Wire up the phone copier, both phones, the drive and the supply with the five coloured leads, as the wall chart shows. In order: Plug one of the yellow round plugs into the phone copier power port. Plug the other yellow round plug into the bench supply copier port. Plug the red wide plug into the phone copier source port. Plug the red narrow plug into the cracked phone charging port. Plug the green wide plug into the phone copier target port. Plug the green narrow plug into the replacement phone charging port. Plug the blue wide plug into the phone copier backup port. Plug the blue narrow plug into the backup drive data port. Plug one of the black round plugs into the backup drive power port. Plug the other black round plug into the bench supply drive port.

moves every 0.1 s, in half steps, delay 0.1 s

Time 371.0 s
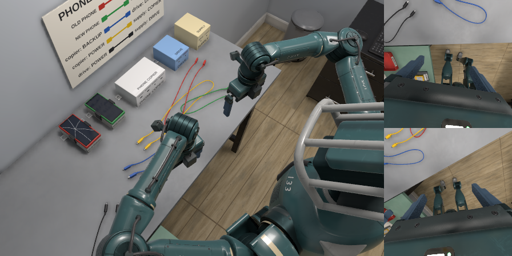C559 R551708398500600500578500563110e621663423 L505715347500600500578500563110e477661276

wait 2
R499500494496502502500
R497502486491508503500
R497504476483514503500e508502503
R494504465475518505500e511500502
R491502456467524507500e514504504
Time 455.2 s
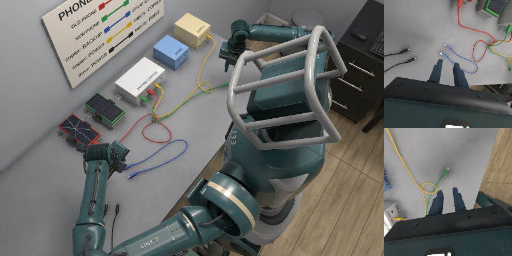C559 R555751471502600501593499464023e629702469 L454744362506594532557470577027e461680270

R501526510505536496500
R501526510505536496500
R502526508504536498500
R502526508504534498500
R501526510503534495500
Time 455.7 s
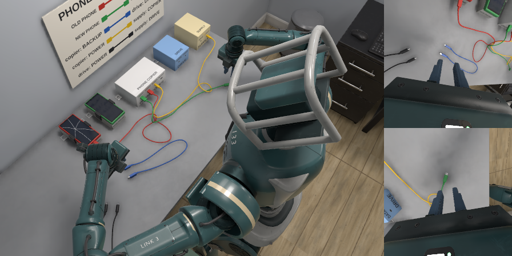C559 R555758473505600504576499435023e628705469 L454744362506594532557470577027e461680270

R499526509503536495500
R501526510504536498500
R502526508504534498500
R502526508505534496500
R500524507505532496500
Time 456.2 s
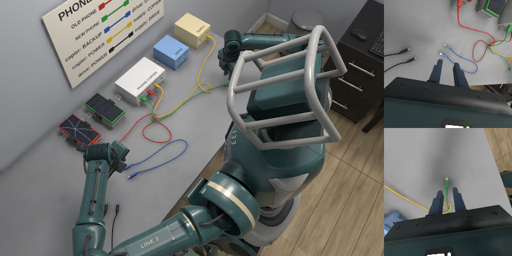C559 R556765476510599505552499414023e625709469 L454744362506594532557470577027e461680270

R501518506504524498500
R501512503501516498500
R499506502
R499502502500502500500
hold
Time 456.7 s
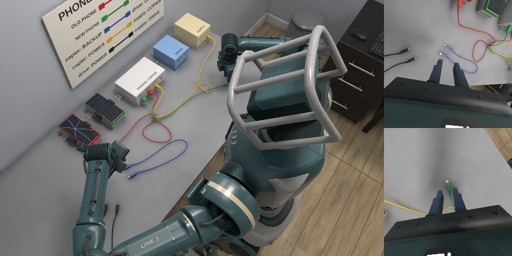C559 R556770477514599505534500406023e623712469 L454744362506594532557470577027e461680270

hold
hold
R500510500501500498500
R501524498501500496500
R501540498502500494500
R500546500503500492500
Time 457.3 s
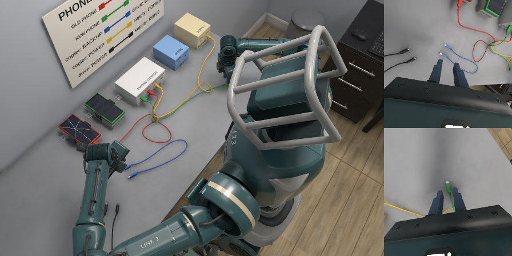C559 R556773477515599506534500406023e622713469 L454744362506594532557470577027e461680270

R498542499
R500530500
R500516500
R500506500
hold
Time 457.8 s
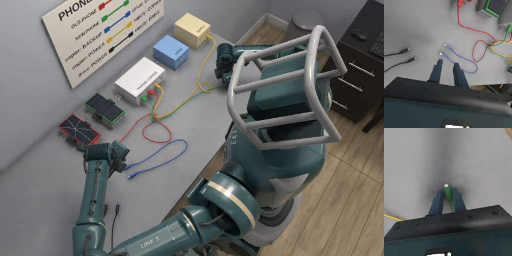C559 R556781477518598507534500406023e620718468 L454744362506594532557470577027e461680270

R501500498500500500476
hold
hold
hold
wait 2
R497484501 L500500500498494499493
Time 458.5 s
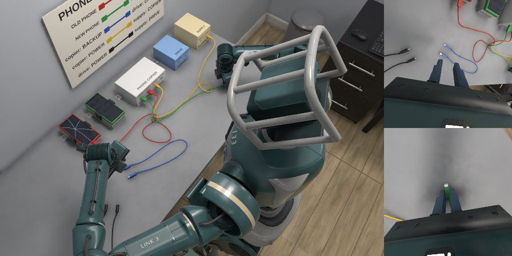C559 R556781476518598507534500406011e620718468 L454744362506594532557470577027e461680270

R496468499500496500500 L500502500497488498500
R489450495501484498500 L498502499494478498500
R485442490501470498500 L499504497492468497500
R477442487499464497500 L499504497491464496500
R474450485499462497500 L499506497489462495500
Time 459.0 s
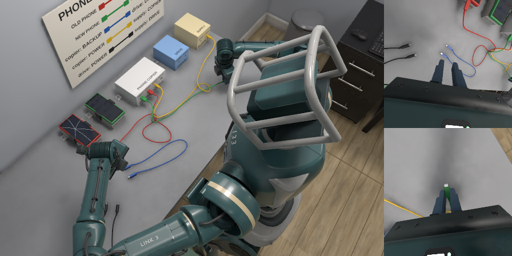C559 R554772475518598509544500410011e619716469 L454745361503596529544473586020e460680271

R463460480501462498500e467500509 L499504497489462495500
R455470474503462499500 L499504497489462495500
R443478467503462499500 L501504496489462495500
R435486461503460499500e434502509 L499506497491462496500e495486518
R430492461503462499500e432488512 L499506497491462496500
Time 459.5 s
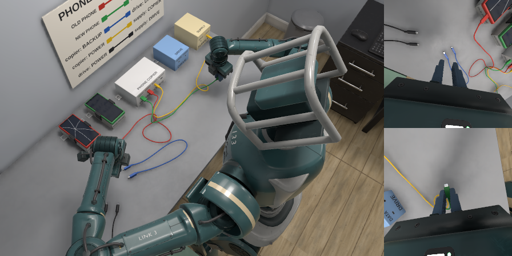C559 R543762470515598516572500431011e609717471 L454746361498598520511481597020e458678275

R432496462502462501500e432486508 L499502497491462496500
R432498462500462500500e435488504 L501502496490462493500
R433498463500462500500e435490500 L501504496490462493500
R433496463502462501500e434494494 L501504496489462495500
R435498461502462501500e437490494 L502504497489464495500
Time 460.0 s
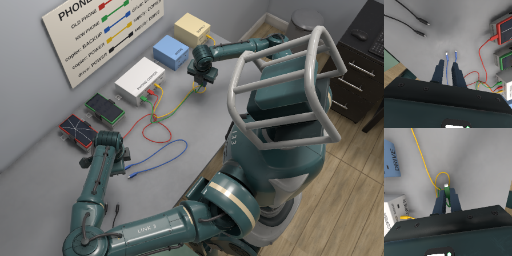C559 R525760460509597521592501460011e591714473 L454747360498599510476490596020e457675280

R435498461502462501500e435484493 L502504497491464496500
R433498460502462501500e437488489 L501504498491466496500
R435496461503462499500 L501502498492472497500
R435496461503462499500 L501502498495482497500
R433496460502460501500 L501502498498492499500
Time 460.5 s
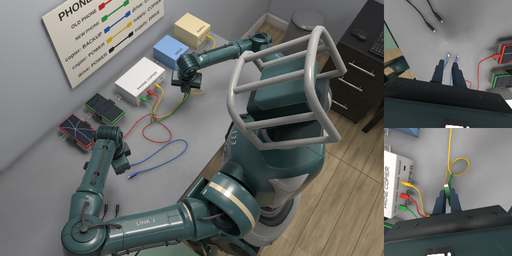C559 R508760450501597525600501494011e574712470 L455748359499600501447499585020e455673285

R433498460502460501500
R435498461502462501500 L500500500500500500500
R435498461502462501500
R433500463502462501500
R433502463502462501500e450488471
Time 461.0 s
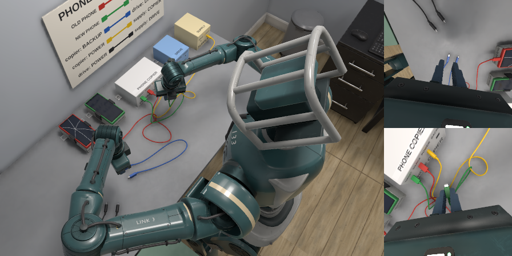C559 R490759440492596525596501529011e559711464 L455748359500600500444500583020e455673286

R432506464502462501500
R431508466502462501500
R432512469502462501500
R433514470502462501500
R434518473501462503500
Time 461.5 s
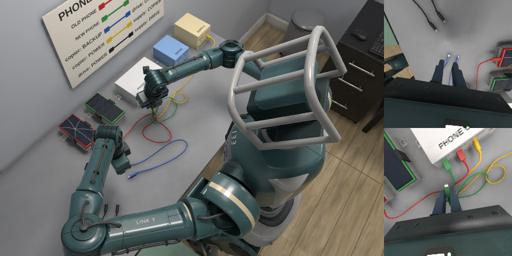C559 R472761431483596522580500560011e547710455 L455748359500600500444500583020e455673286

R437518475502464504500
R452516482502474501500
R469512489502484501500
R486506496501492503500
hold
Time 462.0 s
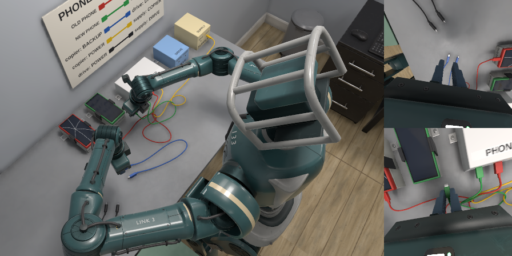C559 R458765425477596518561500579011e539710447 L455748359500600500444500583020e455673286

hold
R500500500
hold
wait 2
R492502487
R481506475
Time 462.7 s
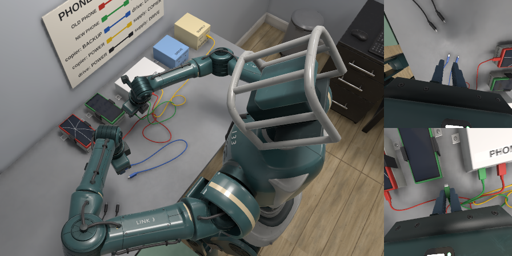C559 R458766425476596517560500580011e539711447 L455748359500600500444500583020e455673286

R471514464502498501500
R467520463
R470524473
R477522487
R487514498
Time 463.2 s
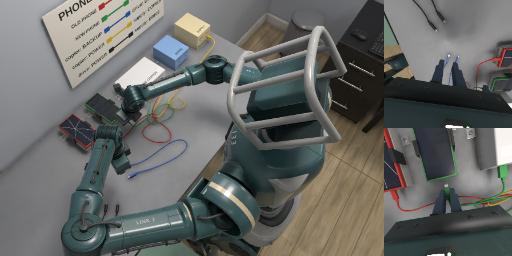C559 R451770417476595518559500581011e533712438 L455748359500600500444500583020e455673286

R491504503
R492500504
R492500504
R491500506
R493500507
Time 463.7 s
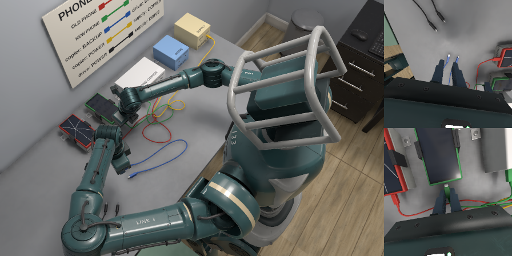C559 R448772418476595518559500581011e531712435 L455748359500600500444500583020e455673286

R492500509
R491500511
R487500513
R484500516
R484500513
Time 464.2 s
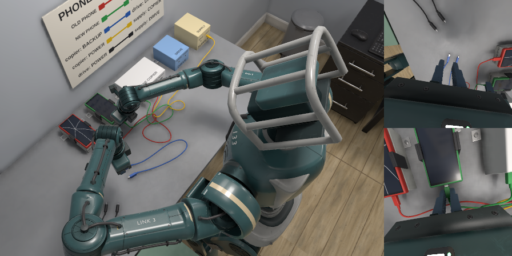C559 R447771419477596517559500581011e531712434 L455748359500600500444500583020e455673286

R484500513
R488500511
hold
hold
R492500509
R495500504
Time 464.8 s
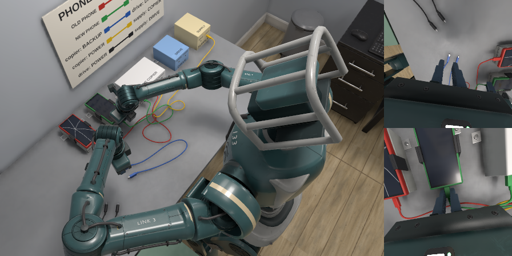C559 R447771419477596517559500581011e530712433 L455748359500600500444500583020e455673286

R499500502
R503500499
hold
R504498498
hold
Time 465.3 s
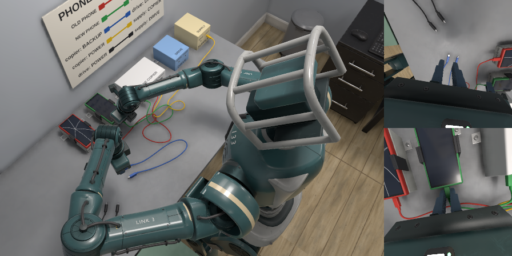C559 R447771419475595518559500581011e531712434 L454748359500600500444500583020e455673286

hold
R501498498
R500500500500500500512
hold
hold
hold
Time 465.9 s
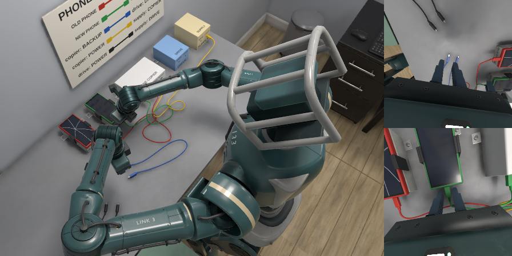C559 R447771419475595518559500581023e531712434 L455748359500600500444500583020e455673286

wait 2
R507486497 L502510504
R514470493 L506524506
R531452489495500504500 L510546514
R549446487487500508505 L514562519
R569452491480500516500e563500585 L514572522
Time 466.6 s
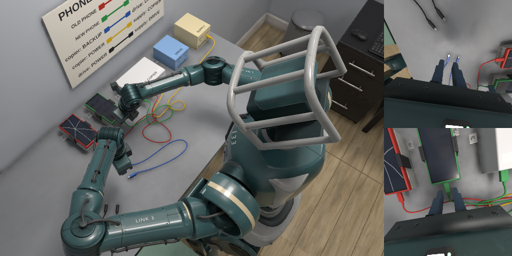C559 R450766418474595517559502581023e533711439 L456753360500600500444500583020e454675288

R581462494473500518500e584514590 L514570522
R589470497469500520500e599526586 L512552515
R589470497468500522500 L508532510
R589470497468502522500 L502514504
R587470496468502522500
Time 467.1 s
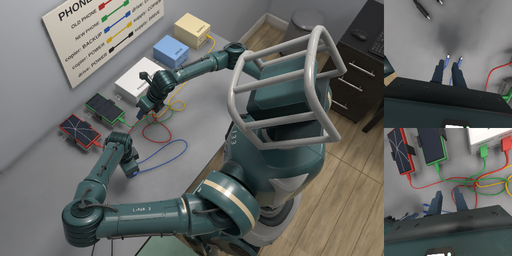C559 R470755416458590496556530577028e555715460 L459768365500600500444500583020e452681297

R587470496469500520500
R588468498469498520500 L500500500
R585468499471500522500
R580470498471500522500
R562478498477500516500
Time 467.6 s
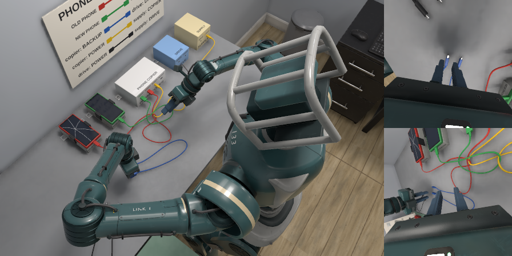C559 R493746415440576474548560564028e587720470 L459769365500600500444500583020e452681297

R540486498486500510500
R517492499
R506498499
R500500500
hold
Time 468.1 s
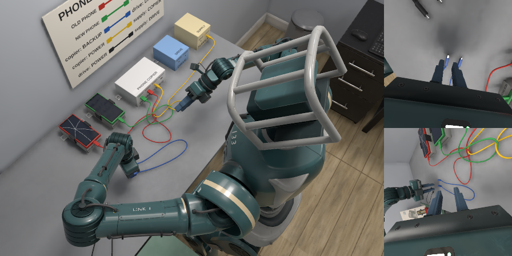C559 R502743415434567466542570557028e602718471 L459769365500600500444500583020e452681297

L500502500
L500510500
L498522499
L499536497
L499544497
L498540499499500502500
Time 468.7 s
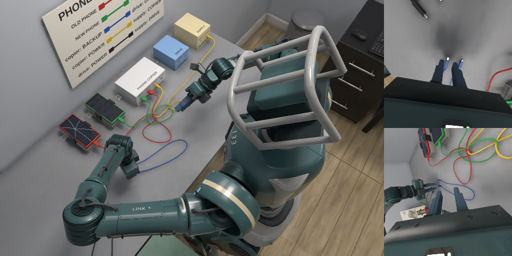C559 R502743415434567466543570557028e602718471 L459773364500600500444500583020e451683298

L498528499
L500514500
hold
hold
L500500500500500500480
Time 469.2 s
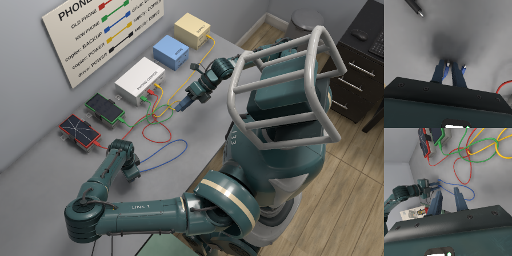C559 R502743415434567466543570557028e602718471 L459780364500600500444500583020e451687300

hold
hold
hold
hold
hold
L501484503
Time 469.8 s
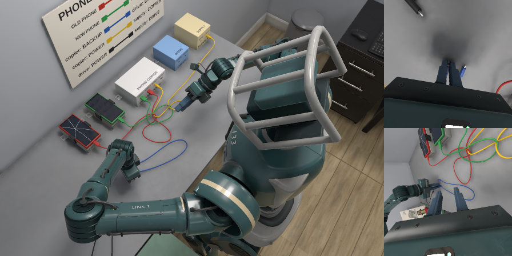C559 R502743415434567466543570557028e602718471 L459780364500600500444500583007e451687300

L501470506503502499500
R500500500499500502500 L503458509509514504500
L506456513514524507500
L507456522518530509500
L508460524519532508500
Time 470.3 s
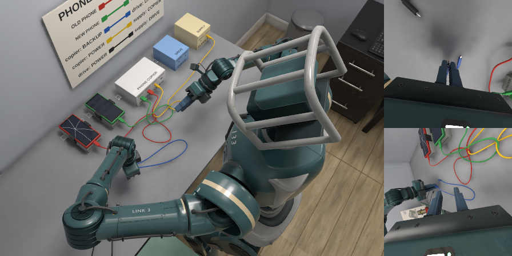C559 R502743415434567466542571557028e603718471 L460771367497600507454492588007e451684296

L511464527519532508500
L513468528520532506500
L517472536521532502500
L521476541520532499500
L527480547521532497500e499498504
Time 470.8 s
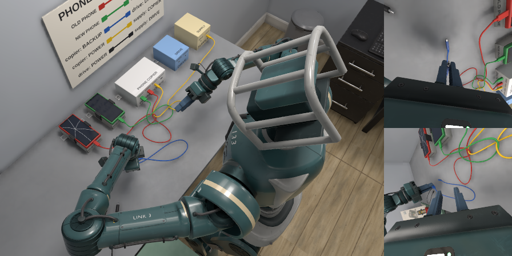C559 R502743415434567466542571557028e603718471 L463762375497597526482474595007e453682291

Re498492503 L530482552522532496500e494498513
L533484555522532496500
L533486555522532496500
L531488554522532496500
L530490552522532496500
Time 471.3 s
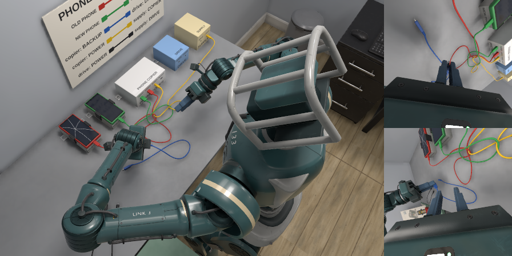C559 R502743415434567466542571557028e603717472 L472758388511590543508456589007e452683294

L530490549522532496500
R498500499 L530488549521532497500
R494504494 L530488549521532497500
R486508488 L533488548522532496500
R474516478 L529488546521530494500e497524527
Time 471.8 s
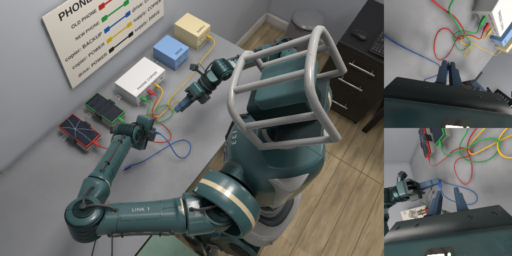C559 R502743414434567466542571557028e602718472 L480755402528579554531439573007e451688300

R467522471 L527488542519528496500
R472520474 L521490533516522498500
R479512484 L514496522511516498500
R491506492 L508498510
R497502498
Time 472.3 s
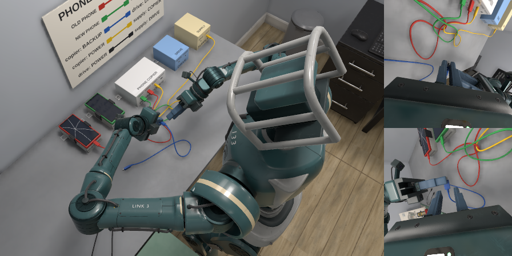C559 R495747409434567466542571557028e593724469 L486753410542571557542429557007e450695306

hold
hold
L500500500
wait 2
R493506496
R488514489498500499500
R481522485
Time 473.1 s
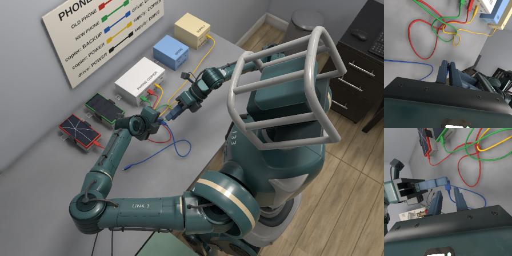C559 R494748408434567466542571557028e592724469 L486753410541571557542429557007e450695306

R478524486
R479522488500502500500
R484516492
R493510496
hold
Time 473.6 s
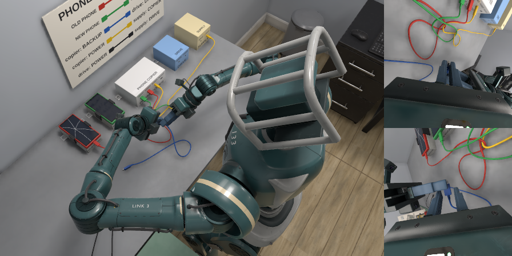C559 R489754405434567466543571556028e587729466 L486753410542571557542429557007e450695306

hold
R500498500500500500471
hold
hold
R500500500
hold
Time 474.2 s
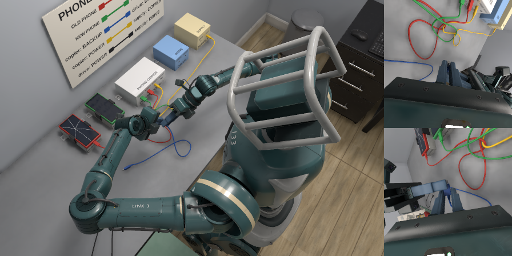C559 R489754405434567466543571556015e586729466 L486753410542571557542429557007e450695306

hold
hold
hold
L500500500500500500513
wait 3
L496494495
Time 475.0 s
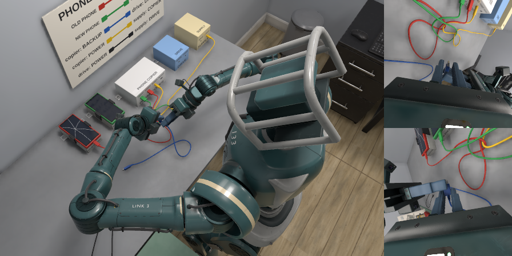C559 R489754405434567466543571556015e586729466 L486753410541571557542429557020e450695306

L487482487
L475470476497498501500
L464464464494492501500
R501502510502500497500 L461470462488484499500
R504504527506500494500 L464486464481476499500
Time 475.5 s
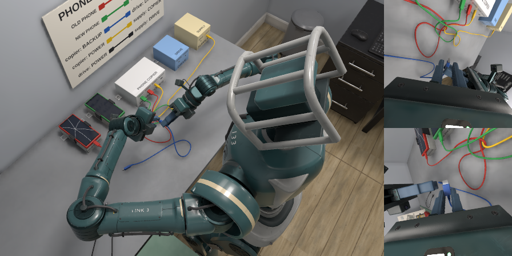C559 R489754405434567466543571556015e586729466 L481747406540572557541431559020e451693300

R511506555514500490500 L470498470478470500500e503460488
R516510588523500484500 L471504471477468502500
R520512610527498477500 L474504471476468501500
R522514618528498476500 L473506468476468501500
R523514621530500477500 L473504468476468501500
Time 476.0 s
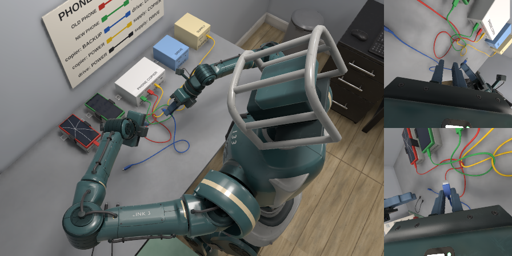C559 R492756422443578476550557566015e590721470 L472746397526582551523444580020e451684295

R520514621532500478500 L473504468476468501500
R518518620533500476500e499466512 L473504468476468501500
R515522621531500475500 L473504468477470502500
R509526619532500478500 L473504468477470502500
R504528616532500481500 L475504469476468501500
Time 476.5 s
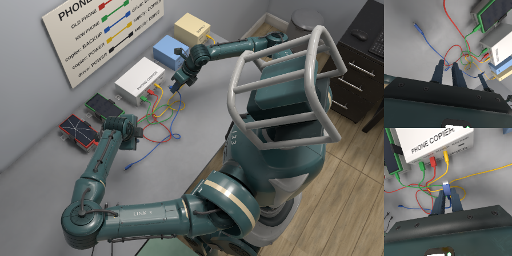C559 R498760454462592499558525577015e592712473 L465747388512592537498463593020e452678295

R502528598527500484500 L475504469476468501500e502476511
R498520571519500489500 L475504466476468501500
R498512539513500494500 L475502466476468501500
R499506516507500497500 L475502466476468501500
L476502467477470502500
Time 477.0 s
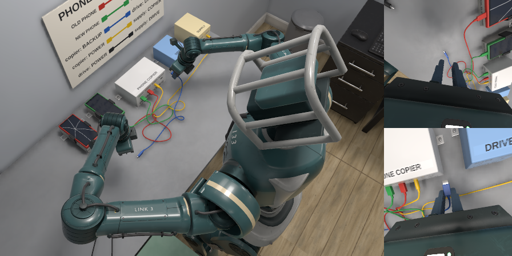C559 R498766476474595518560501580015e588711473 L458748380503598519470483594020e453673297

L478502468478470500500
L480502472481474499500
L487502479486482500500
L493500488492490502500
hold
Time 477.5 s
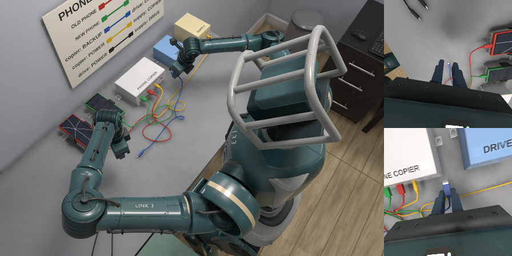C559 R498767476474595519560500580015e587711473 L453748372500600502448499585020e453671299

hold
hold
R492502490
R483506479502500501500
R472514469
R466522465502500501500
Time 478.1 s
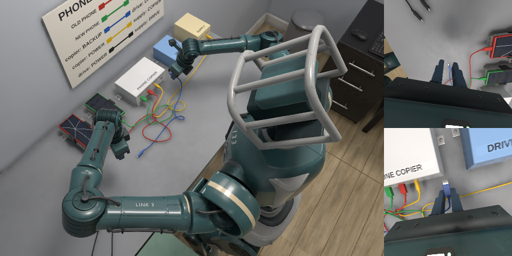C559 R497767474474595519560500580015e586712473 L453748372499600500447500585020e453671299

R471524476
R478522490
R487514501
R491506503
R494500506
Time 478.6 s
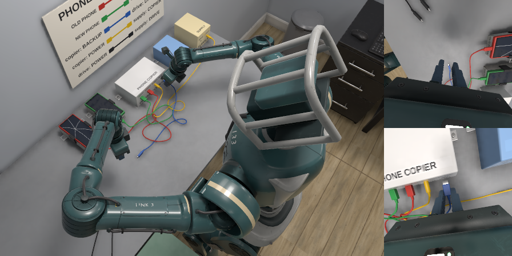C559 R490772469473594520560500580015e579715470 L453748372499600500447500585020e453671299

R494498506
R492498504
R491500506
R490500508
R486500510
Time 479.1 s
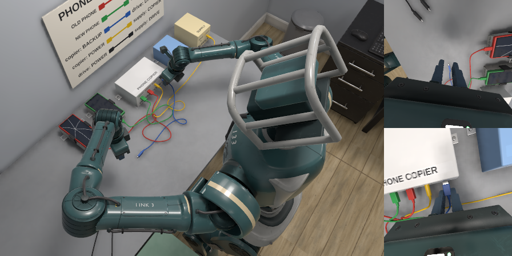C559 R489772471473594520560500580015e577715470 L453748372499600500447499585020e453671299

R485500512
R482500512
R482500512
R486500510
hold
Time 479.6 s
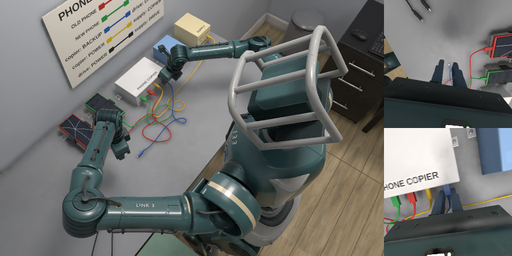C559 R487772472475595519560500580015e575715469 L453748372499600500447499585020e453671299

hold
R491500506
R495500504
R499500502
R501500498e507494504
R502500497
